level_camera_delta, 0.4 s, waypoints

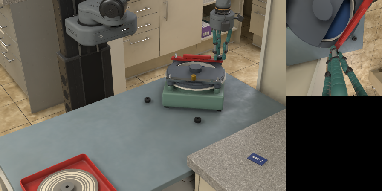R 304 845 1666, 0 100 0, -90 -1 44, 25. Base. Camera 993, -2 53 85, 100 3 0

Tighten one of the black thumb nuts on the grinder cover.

R499500500499587500515 B500500500
